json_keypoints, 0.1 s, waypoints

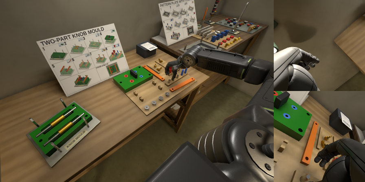R 447 -554 76, 0 0 -100, 96 -26 0, 36, tips 12 15 104, 20 63 105, 5 64 105, -8 34 55, -17 33 50. L 476 342 345, 0 0 -100, -100 0 0, 81, tips 13 10 103, 18 -89 104, 3 -90 105, -11 -90 102, -24 -88 86. Base. Head -38 46. Camera 115 -51 537, 55 -43 -72, -62 -78 0
{"right": {"points": [446.8, -554.0, 195.8, 420.2, -546.8, 75.6, 474.4, -561.7, 75.9], "thumb": [12.1, 14.6, 104.5], "index": [20.1, 63.2, 105.3], "middle": [5.5, 63.7, 105.3], "ring": [-8.2, 34.1, 55.1], "little": [-17.5, 32.7, 49.8]}, "left": {"points": [476.6, 341.8, 465.3, 426.0, 341.7, 345.4, 526.6, 341.8, 345.2], "thumb": [12.6, 10.3, 103.3], "index": [17.7, -89.0, 104.3], "middle": [3.4, -89.5, 105.2], "ring": [-10.6, -90.1, 102.1], "little": [-23.7, -87.9, 85.7]}, "base": [0.0, 0.0, 0.000], "head": [-0.669, 0.797]}

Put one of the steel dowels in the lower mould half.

{"right": {"points": [446.3, -555.6, 167.8, 425.9, -550.4, 47.8, 466.2, -561.2, 47.7], "thumb": [12.6, 21.8, 104.5], "index": [20.1, 54.5, 105.3], "middle": [5.5, 55.1, 105.3], "ring": [-8.3, 34.2, 54.7], "little": [-18.1, 33.0, 49.0]}, "left": {"points": [476.2, 342.2, 465.3, 425.8, 342.1, 345.3, 526.4, 342.3, 345.2]}, "base": [0.2, 0.5, 0.000], "head": [-0.652, 0.797]}
